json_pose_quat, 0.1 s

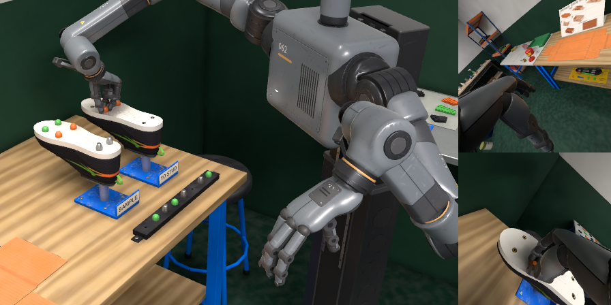R 430 -524 196, 1 0 -100, -80 -60 -1, 8, tips 17 34 124, 24 58 124, 6 59 125, -13 41 58. L 413 472 382, 0 0 -100, -100 0 0, 96, tips 17 13 122, 29 -106 123, 6 -107 125, -18 -107 121. Base. Camera 880 1077 978, -42 -77 -49, -89 45 5
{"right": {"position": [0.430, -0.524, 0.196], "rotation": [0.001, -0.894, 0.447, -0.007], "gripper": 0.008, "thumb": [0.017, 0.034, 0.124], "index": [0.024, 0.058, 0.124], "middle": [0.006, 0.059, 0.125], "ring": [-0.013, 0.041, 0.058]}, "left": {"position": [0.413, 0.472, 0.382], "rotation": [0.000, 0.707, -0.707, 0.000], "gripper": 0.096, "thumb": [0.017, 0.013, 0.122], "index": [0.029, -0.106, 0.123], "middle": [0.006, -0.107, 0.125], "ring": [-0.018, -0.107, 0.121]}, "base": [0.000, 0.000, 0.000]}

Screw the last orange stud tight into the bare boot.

{"right": {"position": [0.427, -0.524, 0.194], "rotation": [-0.001, -0.748, 0.664, -0.007], "gripper": 0.000, "thumb": [0.019, 0.049, 0.119], "index": [0.025, 0.053, 0.123], "middle": [0.006, 0.051, 0.122]}}
